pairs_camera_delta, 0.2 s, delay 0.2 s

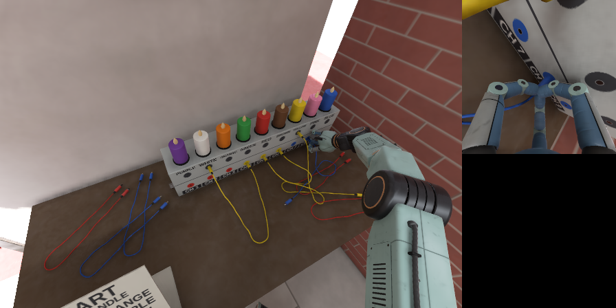R 386 -56 899, -27 -3 96, 64 -75 16, 0, tips 0 -9 134, 4 3 131, -8 6 134. Base. Head 30 51. Camera 714, 0 -63 -78

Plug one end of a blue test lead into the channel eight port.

position x=+2 y=+2 z=-2 rotation rx=+0.0 ry=-0.1 rz=+0.0 grip=+13 thumb thumb_x=+0 thumb_y=-9 thumb_z=-1 index index_x=+11 index_y=+5 index_z=+1 middle middle_x=-6 middle_y=+2 middle_z=-3 | base forward=+0 left=+0 turn_left=+0.0
